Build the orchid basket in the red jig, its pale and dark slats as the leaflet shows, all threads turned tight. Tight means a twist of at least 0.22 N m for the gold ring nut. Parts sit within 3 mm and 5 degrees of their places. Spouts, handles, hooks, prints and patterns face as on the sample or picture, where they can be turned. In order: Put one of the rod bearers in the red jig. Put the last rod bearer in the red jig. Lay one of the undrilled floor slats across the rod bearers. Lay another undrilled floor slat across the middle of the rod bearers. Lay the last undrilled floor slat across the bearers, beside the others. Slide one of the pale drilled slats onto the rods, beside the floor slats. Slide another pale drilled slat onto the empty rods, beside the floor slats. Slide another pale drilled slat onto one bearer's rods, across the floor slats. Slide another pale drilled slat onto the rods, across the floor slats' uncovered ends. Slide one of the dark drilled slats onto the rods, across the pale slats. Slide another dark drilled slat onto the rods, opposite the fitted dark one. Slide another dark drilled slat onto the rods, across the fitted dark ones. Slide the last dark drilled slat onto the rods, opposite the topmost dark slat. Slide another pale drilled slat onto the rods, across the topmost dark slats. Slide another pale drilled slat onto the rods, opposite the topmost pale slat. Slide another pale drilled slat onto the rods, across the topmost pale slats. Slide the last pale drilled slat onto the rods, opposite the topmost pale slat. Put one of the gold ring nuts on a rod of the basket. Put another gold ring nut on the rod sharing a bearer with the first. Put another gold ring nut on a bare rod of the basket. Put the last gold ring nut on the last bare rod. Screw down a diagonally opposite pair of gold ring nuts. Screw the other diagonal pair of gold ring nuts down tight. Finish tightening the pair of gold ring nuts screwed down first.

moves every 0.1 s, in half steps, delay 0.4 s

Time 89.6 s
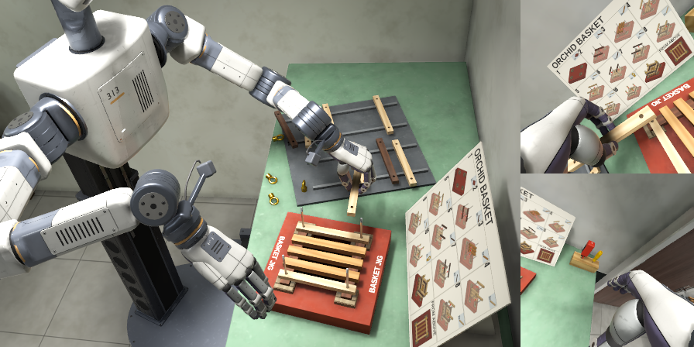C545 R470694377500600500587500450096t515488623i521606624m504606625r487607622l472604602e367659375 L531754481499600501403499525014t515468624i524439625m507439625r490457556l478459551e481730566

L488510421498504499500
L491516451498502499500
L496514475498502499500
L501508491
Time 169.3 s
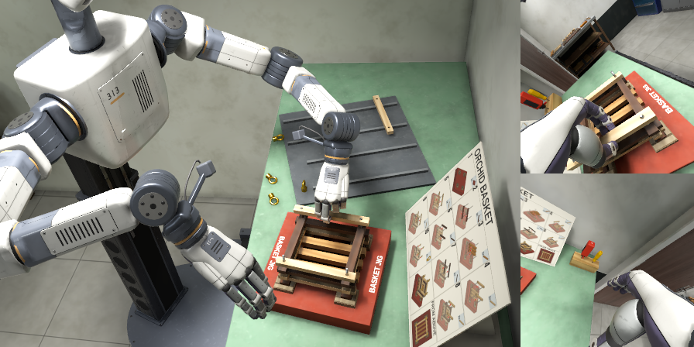C545 R469694377500600500587500450096t515488623i521606624m504606625r487607622l472604602e367659375 L512762473499600499533501595014t515468624i524439625m506438625r490457555l478458551e491717569

L500502500t500503500i500496500m500496500
hold
Li500498500r500500502l500501501
Lt500501500i500499500r500501504l500502504
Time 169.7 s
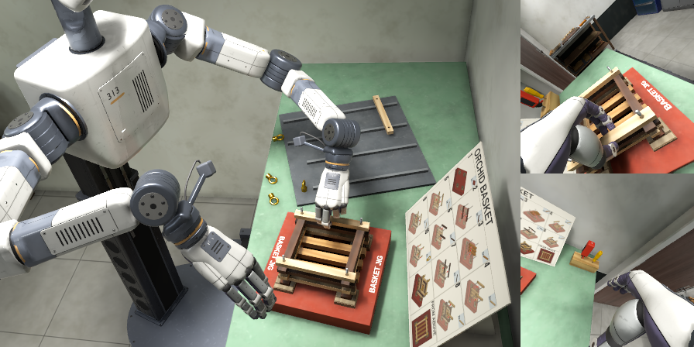C545 R469694377500600500587500450096t515488623i521606624m504606625r487607622l472604602e367659375 L512767473499600499533501595016t515469624i524438625m506438625r490458556l478458551e489719569

L500490500r500502507l501503504
L501474503499498502500m500499500r500501506l501501505
L503466523500492500500
L506472554500482500500r500499503l500500503
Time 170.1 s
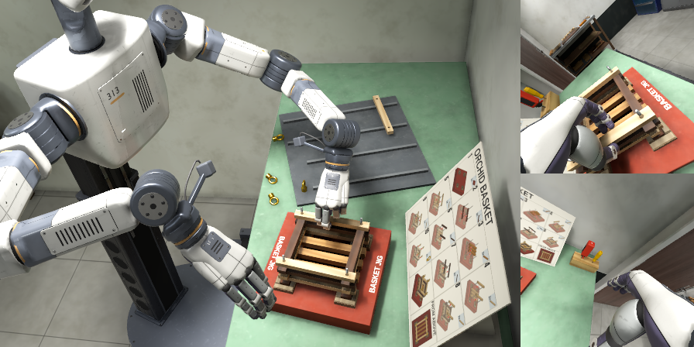C545 R469694377500600500587500450096t515488623i521606624m504606625r487607622l472604602e367659375 L512768473499600499532501595023t515472624i523434625m506434625r490458557l478459551e489719569

L509482593500470500500t500501500i500499500r500500502
L513490625500456500500r500500502l500500502
L515496642500446500500
L514500647500440500500
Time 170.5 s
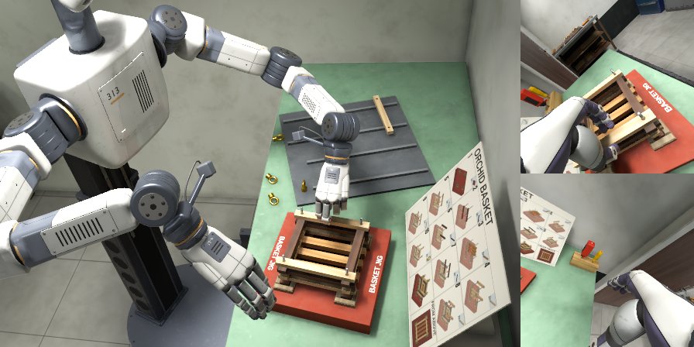C545 R469694377500600500587500450096t515488623i521606624m504606625r487607622l472604602e367659375 L512763475499600499529501596024t515472624i523433625m506433625r490459563l479460557e490718571

L515500645502436501500
L515502642502432501500e443408622
L514502640502430501500
L514504640500428500500
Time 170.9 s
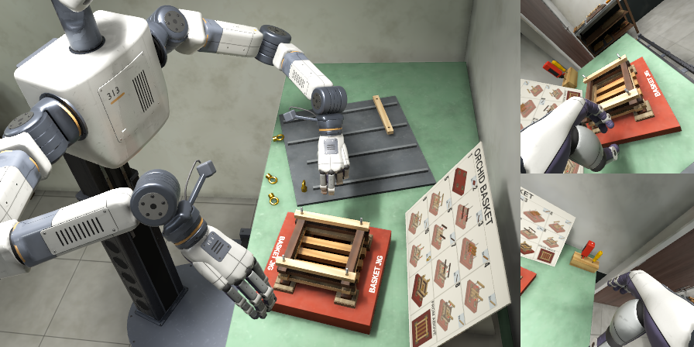C545 R470694377500600500587500450096t515488623i521606624m504606625r487607622l472604602e367659375 L514761496500600499504501600025t515473624i523433625m506433625r490459566l478461559e484714594

L515506638500428500500
L513508637499428502500
L514512635499430502500
L515516638501428503500
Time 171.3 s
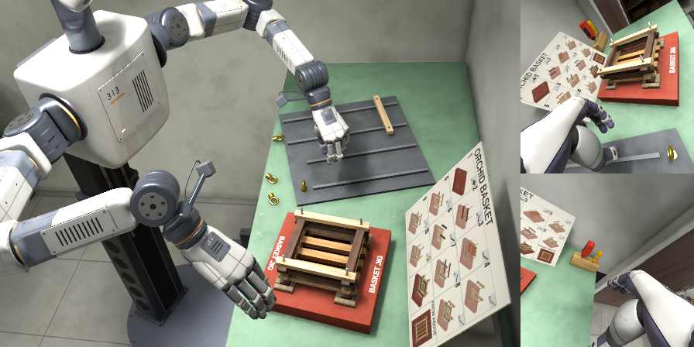C545 R469694377500600500587500450096t515488623i521606624m504606625r487607622l472604602e367659375 L518762527500600499455501589025t515473624i523433625m506433625r490459566l478461559e473697618

L514524640502428501500
L516530641500430500500
L516542636500434500500
L515554629500440500500
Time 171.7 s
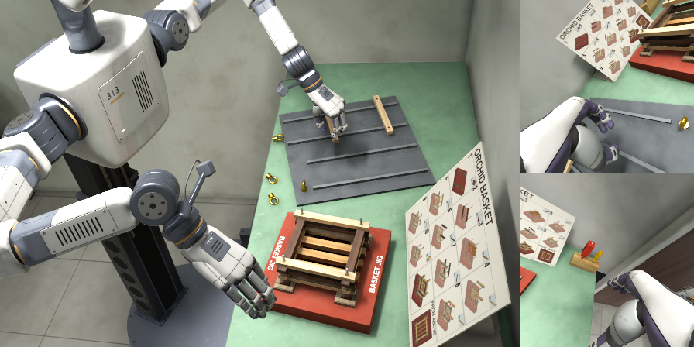C545 R469694377500600500587500450096t515488623i521606624m504606625r487607622l472604602e367659375 L520764554500600499419501559026t515473624i523433625m506433625r490459566l478461559e466673629

L512566606500450500500
L507572576502460501500
L504564544502472501500
L501550519503482499500
